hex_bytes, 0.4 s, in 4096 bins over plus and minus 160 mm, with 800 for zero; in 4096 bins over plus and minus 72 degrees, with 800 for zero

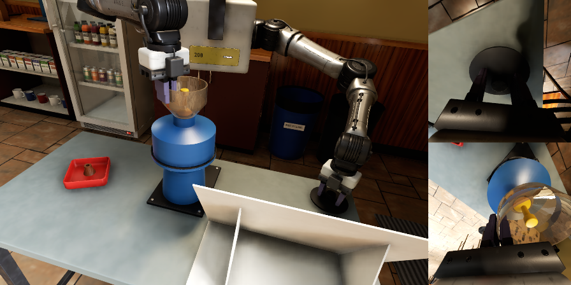R -96 222 533, 0 100 0, 75 0 66, 5. L 394 523 551, 0 100 0, 71 1 -70, 46. Camera 552, 3 54 84, 100 -6 0

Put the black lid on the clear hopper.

80680280E800800800FFF800800800800800800CD3
